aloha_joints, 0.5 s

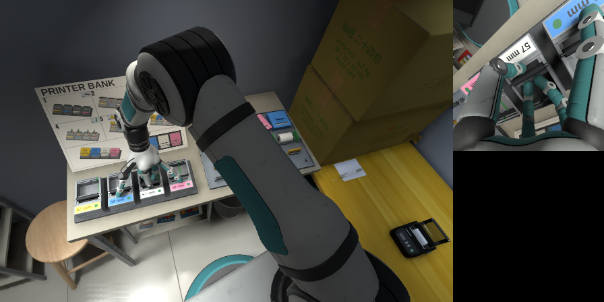R joints -14 59 86 10 51 18, 555 157 56, -29 7 -95, 93 -20 -30, 21, tips 0 -20 146, 98 -32 141, 10 14 146, -11 15 146, -98 -32 141. Torso joints 842. Base. Camera 148 174 815, 44 -34 -83, -49 -87 10
[-0.239, 1.029, 1.509, 0.178, 0.885, 0.316, 0.13, 0.000, -0.020, 0.146, 0.098, -0.032, 0.141, 0.010, 0.014, 0.146, -0.011, 0.015, 0.146, -0.098, -0.032, 0.141, 0.842, 0.000, 0.000, 0.000]

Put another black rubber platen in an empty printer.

[-0.239, 1.007, 1.525, 0.177, 0.894, 0.318, 0.09, 0.000, -0.016, 0.145, 0.108, -0.035, 0.133, 0.010, 0.013, 0.146, -0.009, 0.013, 0.145, -0.108, -0.035, 0.133, 0.842, 0.000, 0.000, 0.000]
